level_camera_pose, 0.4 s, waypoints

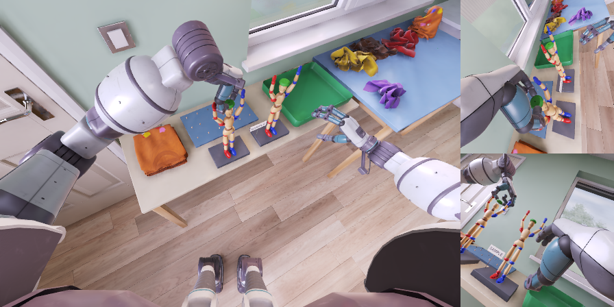R 364 626 469, -65 51 56, -38 -86 34, 100, tips 22 -2 153, 34 118 154, 9 118 154. L -7 471 437, -6 100 -7, -44 -9 -89, 15, tips 25 -33 133, 26 -82 135, 8 -55 81. Base. Camera 1518, 0 88 47, 100 0 0
R591656367435551556462414534100t500500500i500500500m500500500 L498618359494600493456491411015t500500500i500500500m500500500 B500500500

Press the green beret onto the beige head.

R591656367435551556462414534099t500501500m500499500 L498619359494600493456491411011t500499499i500504499
